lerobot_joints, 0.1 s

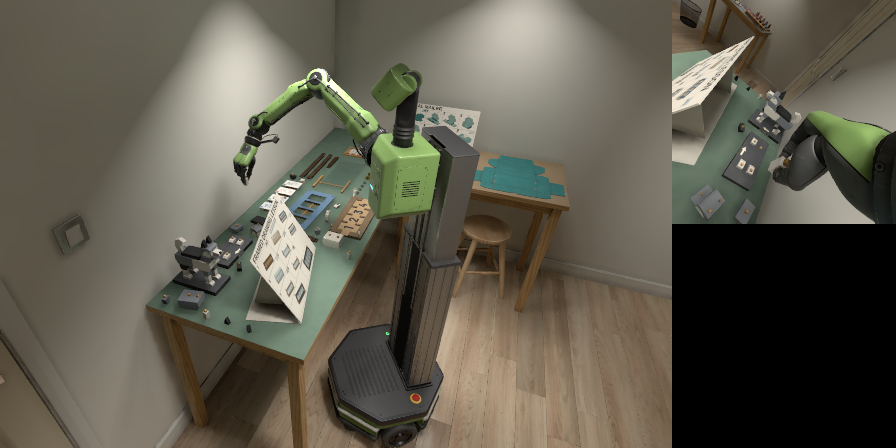R joints -38 127 88 34 84, 529 -392 286, 14 -6 -99, 60 80 4, 4, tips 16 33 124, 16 59 125, 7 45 63, -10 43 56. Torso joints 744. Base. Camera 528 1094 1072, -20 -80 -57, -97 23 2
{"j1.pos": -37.6, "j2.pos": 126.8, "j3.pos": 88.3, "j4.pos": 34.3, "j5.pos": 83.5, "grip.pos": 4, "thumb_x.pos": 15.6, "thumb_y.pos": 33.0, "thumb_z.pos": 124.0, "index_x.pos": 15.9, "index_y.pos": 59.0, "index_z.pos": 125.4, "middle_x.pos": 6.9, "middle_y.pos": 44.7, "middle_z.pos": 62.6, "ring_x.pos": -9.9, "ring_y.pos": 43.1, "ring_z.pos": 56.1, "t1.pos": 743.8, "forward.pos": 0.0, "left.pos": 0.0, "turn_left.pos": 0.0}

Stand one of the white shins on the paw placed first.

{"j1.pos": -37.6, "j2.pos": 127.0, "j3.pos": 88.4, "j4.pos": 34.4, "j5.pos": 83.7, "grip.pos": 0, "thumb_x.pos": 16.9, "thumb_y.pos": 44.6, "thumb_z.pos": 120.5, "index_x.pos": 17.5, "index_y.pos": 48.5, "index_z.pos": 122.1, "middle_x.pos": 6.8, "middle_y.pos": 44.8, "middle_z.pos": 62.6, "ring_x.pos": -9.9, "ring_y.pos": 43.2, "ring_z.pos": 56.2, "t1.pos": 743.8, "forward.pos": 40.4, "left.pos": 1.0, "turn_left.pos": 3.0}
